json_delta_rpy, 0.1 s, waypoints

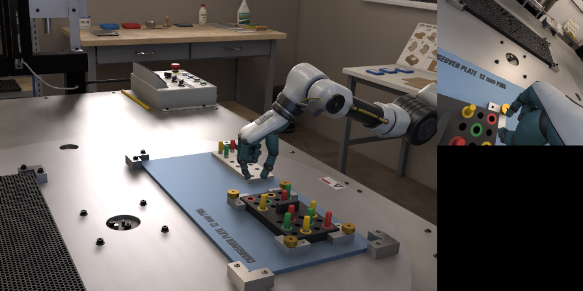R 619 -441 86, 1 0 -100, 86 -51 1, 10, tips 15 29 124, 15 64 126, 6 44 74, -10 40 66, -21 38 58. Base. Camera 1425 316 533, -64 -70 -33, -75 67 4

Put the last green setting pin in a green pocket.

{"arm": {"position": {"x": -42.7, "y": -76.9, "z": -0.7}, "rotation": {"roll": 0.1, "pitch": 0.3, "yaw": 0.0}, "thumb": {"thumb_x": 0.0, "thumb_y": 0.9, "thumb_z": 0.7}, "index": {"index_x": -0.1, "index_y": -0.2, "index_z": -0.1}, "middle": {"middle_x": 0.3, "middle_y": 0.1, "middle_z": 0.6}, "ring": {"ring_x": 0.0, "ring_y": -0.2, "ring_z": 0.2}, "little": {"little_x": 0.2, "little_y": 0.7, "little_z": 0.4}}, "base": {"forward": 0.1, "left": -0.1, "turn_left": 0.0}}
